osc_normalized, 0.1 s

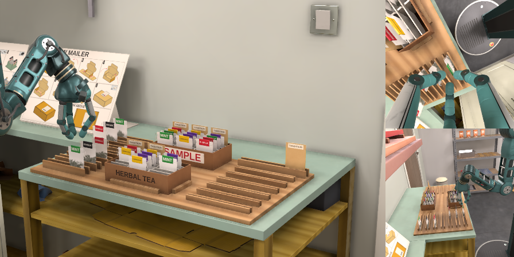R 353 -16 132, 0 0 -100, -54 84 0, 19, tips 0 -18 153, 15 9 152, -16 9 152. Base. Camera -853 -1279 614, 78 56 -27, 58 -82 -1

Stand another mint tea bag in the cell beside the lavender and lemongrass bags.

[0.004, 0.002, -0.065, -0.002, -0.001, 0.005, 0.75, 0.000, 0.013, 0.000, -0.006, -0.004, 0.000, 0.006, -0.004, 0.000, 0.000, 0.000, 0.000]
